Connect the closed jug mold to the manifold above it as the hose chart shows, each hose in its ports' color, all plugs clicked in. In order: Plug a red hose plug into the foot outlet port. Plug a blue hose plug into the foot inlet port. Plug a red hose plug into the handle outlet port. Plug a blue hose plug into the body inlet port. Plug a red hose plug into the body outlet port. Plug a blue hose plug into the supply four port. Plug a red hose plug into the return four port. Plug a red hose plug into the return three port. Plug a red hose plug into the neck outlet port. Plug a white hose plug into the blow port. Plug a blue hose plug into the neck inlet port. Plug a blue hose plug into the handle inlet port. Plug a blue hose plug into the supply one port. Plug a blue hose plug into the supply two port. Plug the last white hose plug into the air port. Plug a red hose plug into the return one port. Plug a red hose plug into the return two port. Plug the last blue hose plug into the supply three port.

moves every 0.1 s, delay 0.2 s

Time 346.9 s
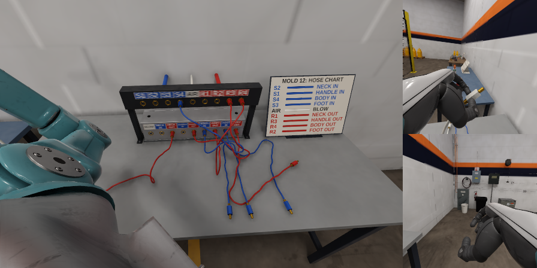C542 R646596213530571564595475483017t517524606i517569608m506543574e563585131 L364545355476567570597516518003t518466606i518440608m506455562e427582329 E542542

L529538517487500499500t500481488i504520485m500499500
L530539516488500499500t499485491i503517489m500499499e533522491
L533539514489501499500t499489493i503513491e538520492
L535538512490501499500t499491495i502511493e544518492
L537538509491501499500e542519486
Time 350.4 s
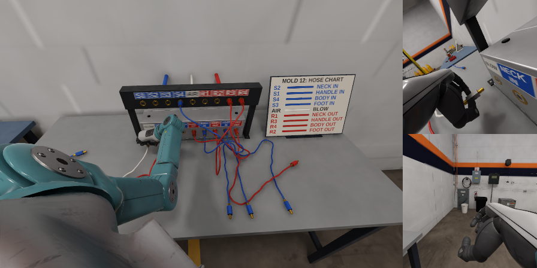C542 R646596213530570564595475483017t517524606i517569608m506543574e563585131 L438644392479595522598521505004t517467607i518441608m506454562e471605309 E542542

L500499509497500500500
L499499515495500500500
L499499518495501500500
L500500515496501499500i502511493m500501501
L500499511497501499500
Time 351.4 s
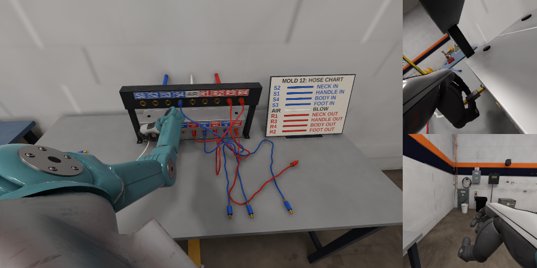C542 R646596213530570564595475483017t517524606i517569608m506543574e563585131 L438644400479597514598521501004t517467606i518441608m506455563e469597321 E542542

hold
L501499500
L501498501
L501499503
L500500503
L500499503
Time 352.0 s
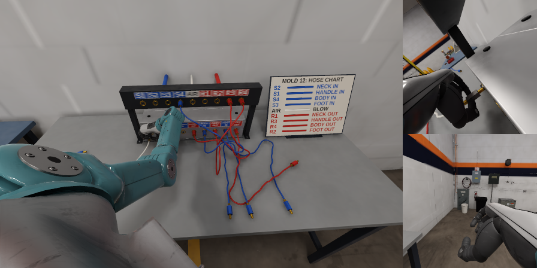C542 R646596213530570564595475483017t517524606i517569608m506543574e563585131 L438644400480597514598520501004t517467606i518441608m506455563e470596321 E542542

L501499503
L500500502
L499500502
L499500502t502490495
L500500502
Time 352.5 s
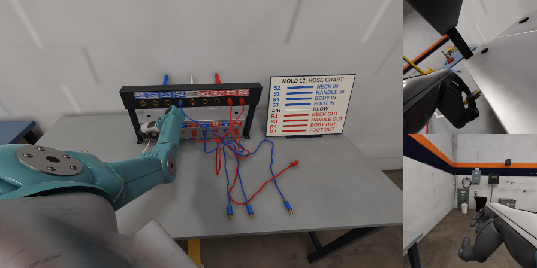C542 R646596213530570564595475483017t517524606i517569608m506543574e563585131 L438644402479597514598521501004t517467607i518441608m506455563e469595322 E542542

Lt503487493i503513492
Lt502485491i503515490
Lt503482490i504517489
Lt502480488i502519486
Lt504478486i504521484
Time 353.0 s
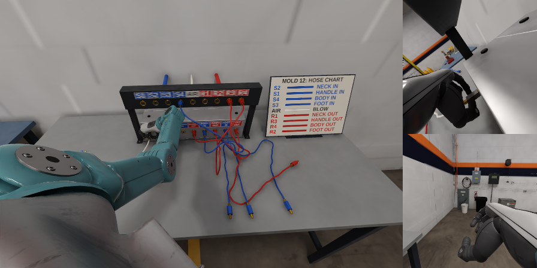C542 R646596213530570564595475483017t517524606i517569608m506543574e563585131 L438644402480597514598520502004t518467606i519440608m506455563e469595323 E542542

L500499501t504477485i505522484
hold
L501499504502500500500
L502500506503500501500
L502499508504500501500
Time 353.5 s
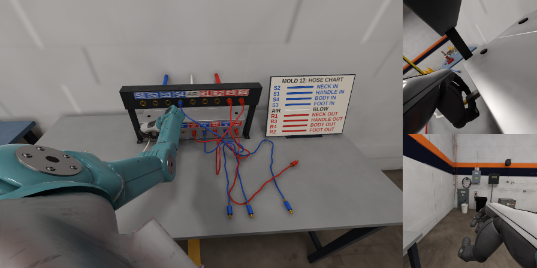C542 R646596213530570564595475483017t517524606i517569608m506543574e563585131 L438644403479597515598521502004t517467606i518440608m506455563e469595323 E542542

L502499508504500500500
L502498506504501500500
L502498506502501500500
hold
hold
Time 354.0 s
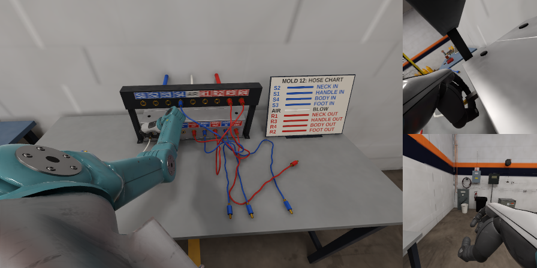C542 R646596213530570564595475483017t517524606i517569608m506543574e563585131 L438644404479596519598521503004t517466606i518440608m506455563e469595323 E542542

L502498507501501503500
L502499508501500504500
L502498510501500498500
L502498511501501493500
L503498512501501499500
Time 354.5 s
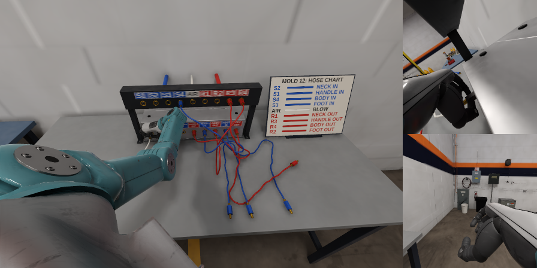C542 R646596214530570564595475483017t517524606i517569608m506543574e563585131 L438644405479596519598521504004t516466606i518440608m506455563e469594325 E542542

L504499512500501507500
L504499512501501502500
L503498511502501493500
L503498507505502494500
L504498506510503501500
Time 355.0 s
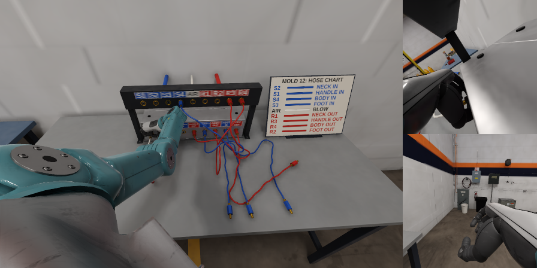C542 R646596214530570564595475483017t517524606i517569608m506543574e563585131 L438644406480596519598520505003t515466606i518440608m506455563e469593326 E542542

L504499506514504504500
L503499505515504503500
L503498505510503501500
hold
hold
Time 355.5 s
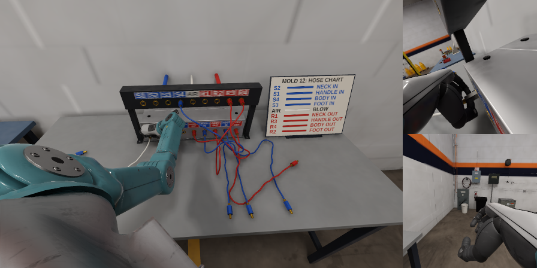C542 R646596213530570564595475483017t517524606i517569608m506543574e563585131 L438644406479590538598521505003t515465606i518439609m506455563e469601316 E542542

L502498503t504483489i504519487
L501499501500500500500t501494497i501507497
L501499500t500501500i500499500
hold
Lt500502500i500498500
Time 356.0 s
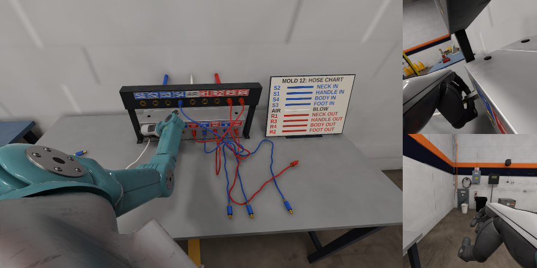C542 R646596213530570564595475483017t517524606i517569608m506543574e563585131 L438644406479590538598521505004t515466606i518439609m506455563e468601316 E542542

L501500498t500503500i500498500
L501499492t500506500i499494499m500500502
L501496484t501507500i499492498m500501506
L501490475i499495499m500502507
L501484468t502503500m500501507e499518469
